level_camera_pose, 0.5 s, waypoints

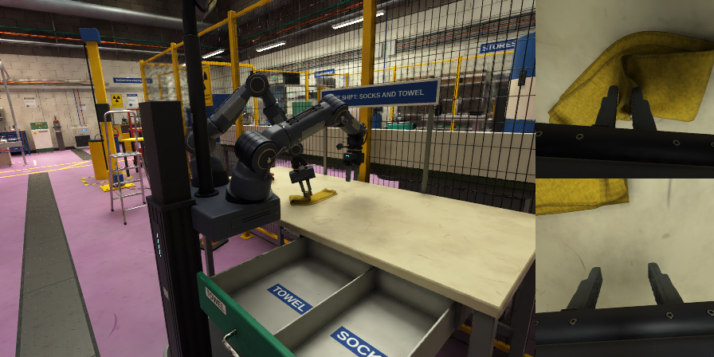R 378 337 1292, -9 99 -8, 73 12 67, 56. L 168 394 1270, 25 97 4, -96 25 8, 16. Base. Camera 1249, -1 24 97, 100 5 0
R595584573491599492573512567056 L542598567525597504404525508016 B500500500

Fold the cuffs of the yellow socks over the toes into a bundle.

L560596569525597504403525508056
